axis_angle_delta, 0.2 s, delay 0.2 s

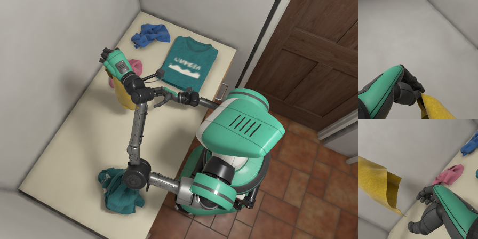R 494 -118 960, 54 84 1, 84 -54 -1, 60, tips 15 9 125, 21 84 126, 4 84 125, -12 85 122, -28 87 109. L 596 -62 1369, 74 -35 -58, -51 26 -82, 0, tips 10 -42 123, 21 -44 123, 1 -50 125, -12 -47 122, -28 -48 109. Base. Camera 142 349 2187, 14 -33 -93, -90 -43 2

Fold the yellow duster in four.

right position: 0.0 0.0 0.0; rotation: -0.62 0.74 -0.27 0.1; gripper: 6.0; thumb: 0.0 0.0 0.0; index: 0.0 0.0 0.0; middle: 0.0 0.0 0.0; ring: 0.0 0.0 0.0
left position: 0.0 0.0 0.0; thumb: 1.0 -3.4 -1.8; index: -0.2 1.5 -0.8; middle: 0.3 1.0 -0.5; ring: 0.0 0.0 0.0; little: 0.0 -0.1 0.0
base: 0.0 0.0 0.0
